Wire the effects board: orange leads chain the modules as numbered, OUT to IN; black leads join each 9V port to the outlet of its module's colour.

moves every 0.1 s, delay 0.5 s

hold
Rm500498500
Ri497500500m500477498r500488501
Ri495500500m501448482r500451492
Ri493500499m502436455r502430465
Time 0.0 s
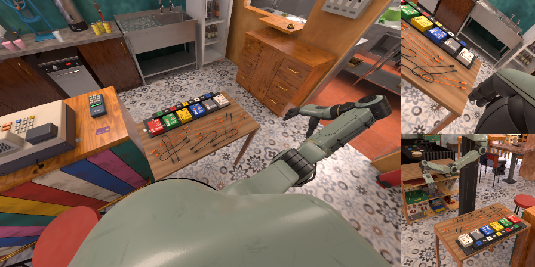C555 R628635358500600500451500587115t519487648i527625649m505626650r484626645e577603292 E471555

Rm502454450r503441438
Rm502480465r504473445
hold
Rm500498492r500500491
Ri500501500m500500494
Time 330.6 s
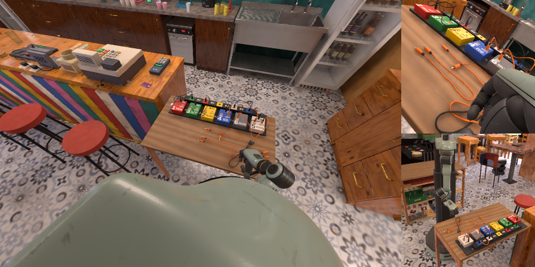C557 R558672316483599500497499600006t522539629i524574630m508552590r487548580e514662245 E538557

R486520503500507507500
R484523504500509508500
R485524504501509508500
R489521502501506506500
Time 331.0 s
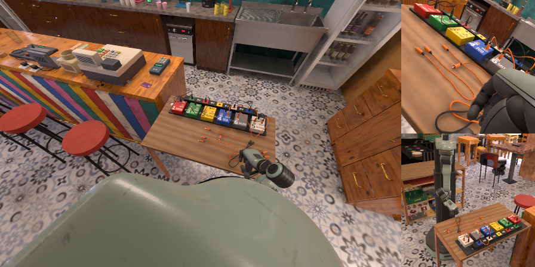C557 R558673317482598500498500600006t522539629i524574630m508552590r487548580e514662245 E538557

R493517501501504504500
R496513501
R498511500
R500508500
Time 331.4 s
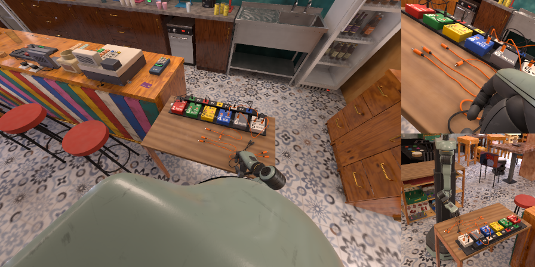C557 R552681318472596501508501600006t522539629i524574630m508552590r487548580e507662240 E538557

R500505499
hold
R500501500
hold
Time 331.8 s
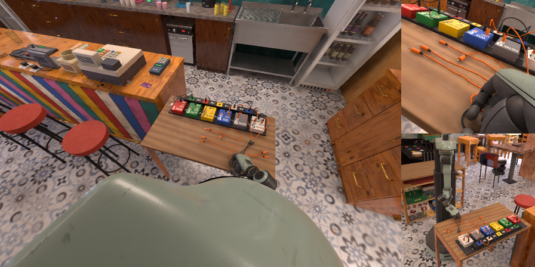C557 R548689319466594505515501599006t522539629i524574630m508552590r487548580e502662236 E538557

Rt499499500
Rt499501500i500499500
Rt499505500i500496500
Rt500504500
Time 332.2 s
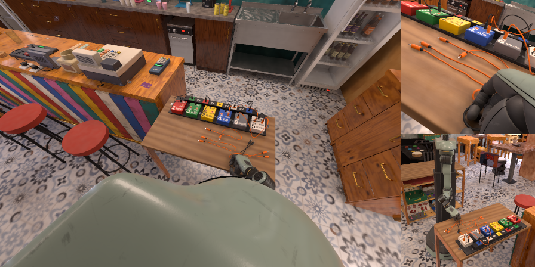C557 R548691319466594505515500599005t523539629i524574630m508552590r487548580e501662236 E538557

Ri500495500
Rt500502500i500495500
hold
Rt500503500i501495500
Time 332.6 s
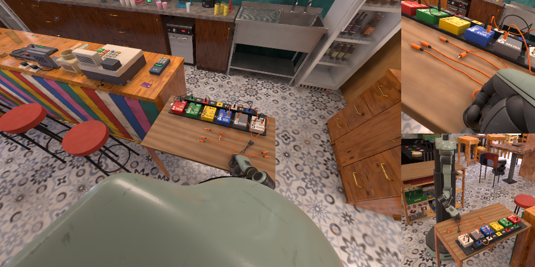C557 R548691319466594505515500599005t522539628i524574630m508552590r487548580e501662236 E538557

Ri501495500
Rt500503501i501495500
Rt500503500i501495499
Rt500504501i501495499
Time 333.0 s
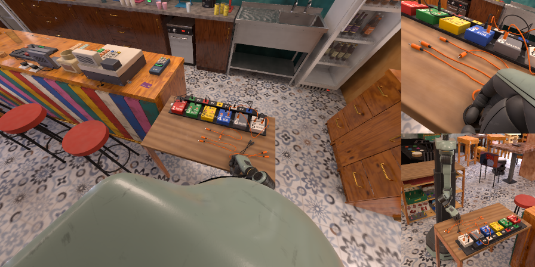C557 R548691319466594505515500599000t522543628i524568631m508552590r487548580e501662236 E538557

Rt500504500
Rt500501499i500498498m500500499
Rt500504497i500494496m500500497r500500498
Rt501507496i501492495m500499496r500500496
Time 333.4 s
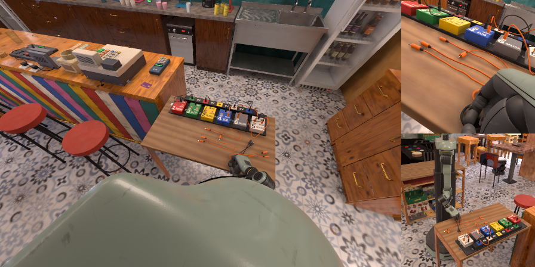C556 R548691319466594505515500599000t522546629i525564631m508552590r487548580e501662236 E538557

Rt501508496i502491495m500500496
Ri502492495m500500496r500500496
Rm500500496r500500497
R500500500m500500496r500500497
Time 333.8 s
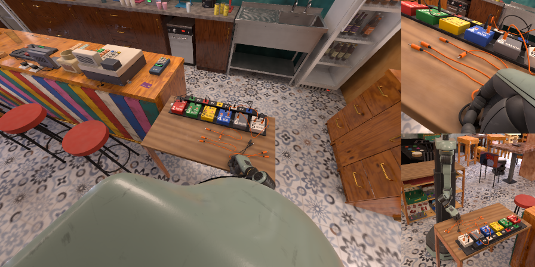C556 R548691319466594505515500599000t522546629i526563632m508552589r487548580e501662236 E538557

Rm500500496r500501497
Rm500500496r500501497
Rm500500496r500501497
R501496501500500502500m500501497r500501497
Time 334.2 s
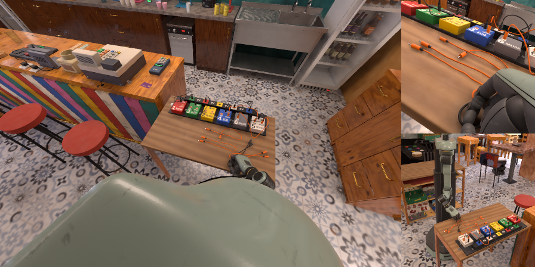C556 R548691319466594505515500599000t523546628i527562631m508552584r487548575e501662236 E538557

R502491503501500505500t500507497i500493496m500501498
R504484505502500508500t500505498i500495497m500502498r500501498
R505476507502500511500t500504498i500496497m500501500r500501499
R506470509503500512500m500500501r500501501
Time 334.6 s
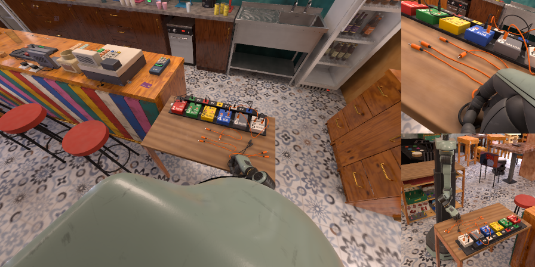C557 R548691319466594505515500599000t523546628i526562631m508552579r487549571e501662236 E538557

R508466511504501512500m500499502
R509465512506503509500t500505498i501495497
R509465513507503504500t500504499
R510465513508504501500t500505498
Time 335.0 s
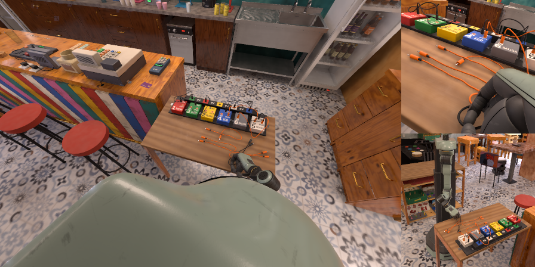C557 R549685320458590507515500599000t522546629i525562631m508554576r487551568e505662238 E538557

R510464514509505500500t500504498
R510465514508505500500
R510465514507505499500t501505497i501494496r500500499
R509465514505505499500t500504498i500495497
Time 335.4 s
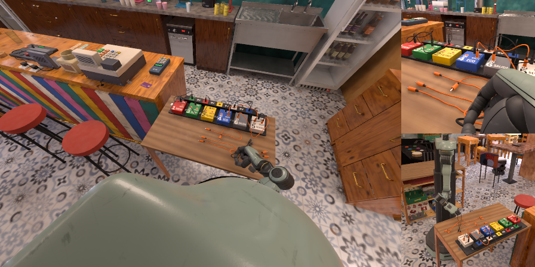C557 R552670326445583514518495598000t522546628i525563631m508553577r487551569e514662245 E538557

R509464514503504500500r500499500
R509464513502504500500i501495497
R510464513501505500500m500500501
R510464513500505500500r500500501
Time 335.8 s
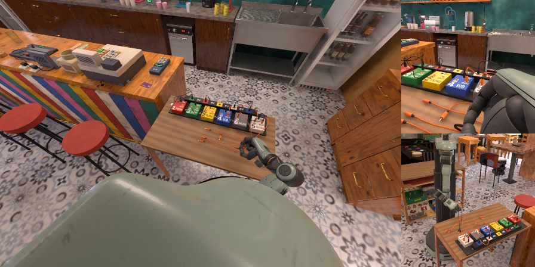C557 R556654332447580528525483595000t522546629i525563631m508553578r487551569e520662249 E538557

R509464513500504500500
R508468512500504500500
R507472510501503500500
R505479507501502500500
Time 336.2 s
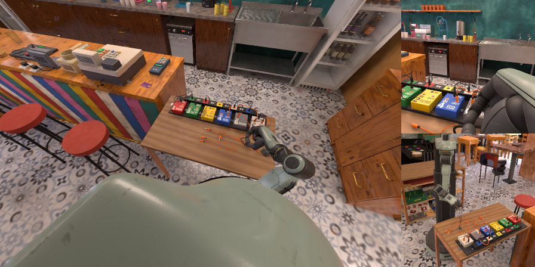C557 R560638339450579535531479593000t522546629i525563631m508553578r487550569e529660255 E538557

R503487504
R501494502500501500500
hold
hold
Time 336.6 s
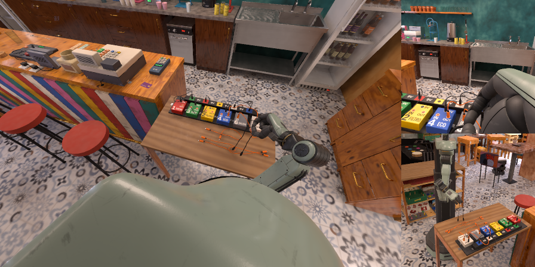C557 R564623344452580538537479591000t522546629i525563631m508553578r487551570e541656264 E538557

hold
hold
hold
hold
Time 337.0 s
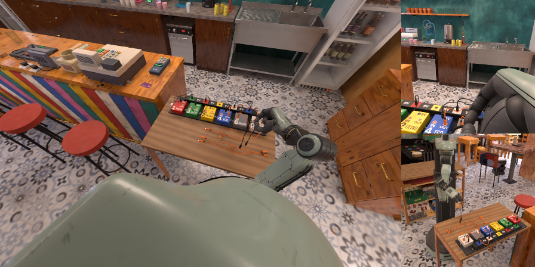C557 R566618346453579539539479590000t522546629i525563631m508553578r487551570e546653268 E538557

hold
hold
hold
hold
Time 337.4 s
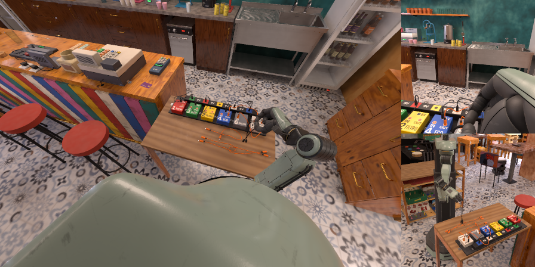C557 R566618346453579539539479590000t522546629i525563631m508553578r487551570e546653268 E538557

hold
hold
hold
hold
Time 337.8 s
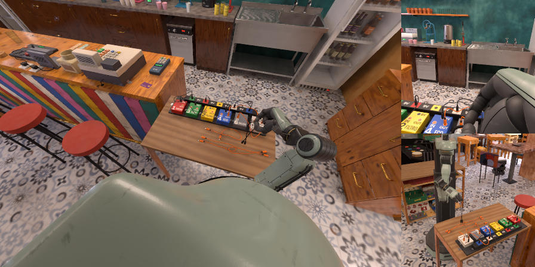C557 R566618346453579539539479590000t522546629i525563631m508553578r487551570e546653268 E538557

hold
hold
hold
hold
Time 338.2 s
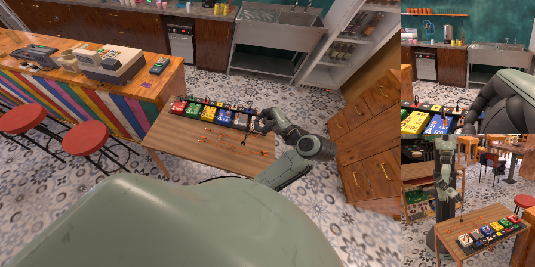C557 R566618346453579539539479590000t522546629i525563631m508553578r487551570e546653268 E538557

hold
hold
R496500502500499501500
R491500504500498501500
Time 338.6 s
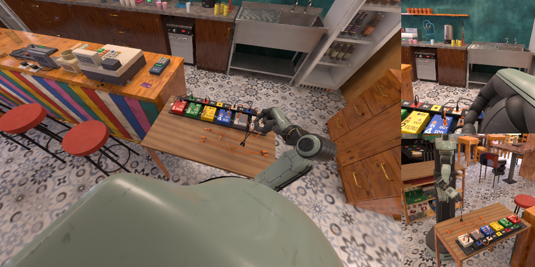C557 R566618346453579539539479590000t522546629i525563631m508553578r487551570e546653268 E538557

R483500507499497501500
R476500511499496501500
R468500515499494502500
R462500518499492503500
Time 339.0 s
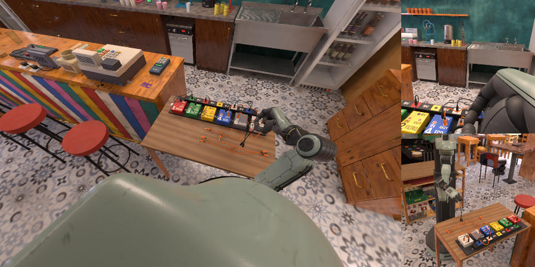C557 R565618346453579539539479590000t522546629i525563631m508553578r487551570e546653268 E538557

R459500519499492503500
R458499520499492503500
R457499520499491503500t500505498i501494497m500501499r500501499
R457500520498492503500t501506497i502493496m500501498r500501498
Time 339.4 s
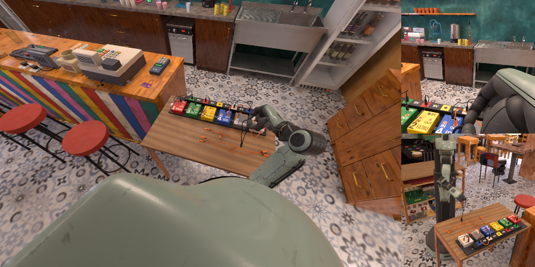C557 R557618350449579535534481592000t522546629i525563631m508553578r487551570e544653270 E538557

R457500520498492502500t501507497
R457500520499491501500i502492495
R457501520500491500500t500508496m500500499
R457501520500491499500
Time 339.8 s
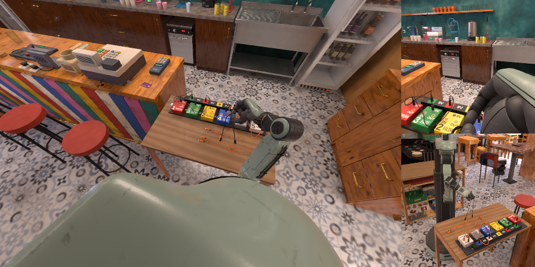C557 R538618358442577526523484596000t522546629i525563631m508553578r487551570e539653275 E538557

R457501520500491498500
R456501520501491497500
R456501520502490496500
R456503520502490496500
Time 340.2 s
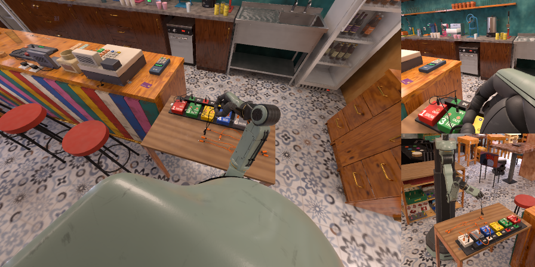C557 R518618366438577516510487599000t523546629i527562632m508554576r487552568e533652283 E538557

R458504518502490494500
R460506516502489492500
R465506513503490491500
R472507509504492492500
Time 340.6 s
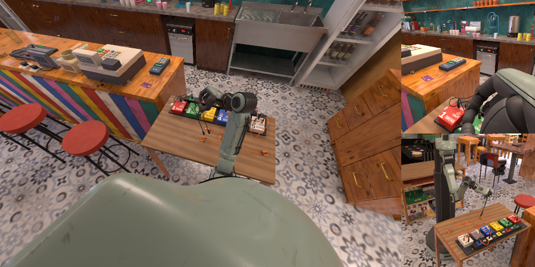C557 R498619375439579507494487599000t523546629i527562632m508554576r487552568e526650290 E538557

R481505506503494494500
R488503503502497496500
R495501501501499498500t499507497r500500499
R499501500t499504498i499495497
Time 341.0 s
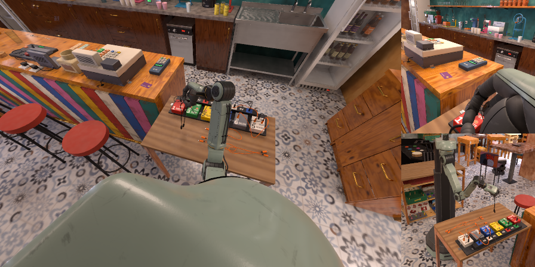C557 R480622382447585499477486596000t523546629i527562632m508554576r487552568e518646299 E538557

R501500500501500500500m500500501r500500501
Rm500500502
Rm500499502r500499502
Rt500504498
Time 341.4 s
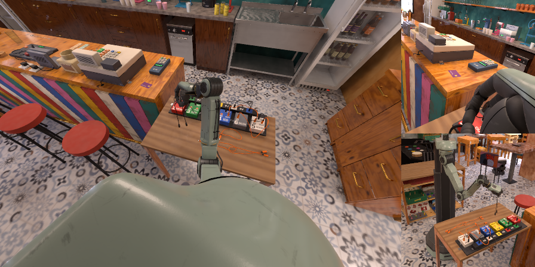C557 R473624384455589499468485594000t523546629i527562632m508554576r487552568e512644302 E538557

hold
Rm500500501r500500501
hold
hold
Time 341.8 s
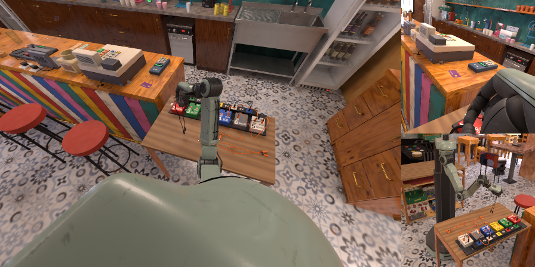C557 R473624384455589499468484593000t522546629i526563632m508554577r487552568e512644301 E538557

hold
hold
hold
hold
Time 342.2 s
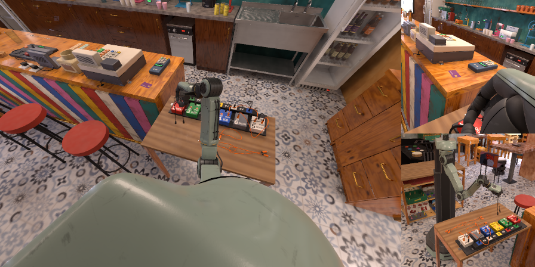C557 R473624384455589499468484593000t522546629i525563632m508553578r487551570e512644301 E538557

hold
hold
hold
hold
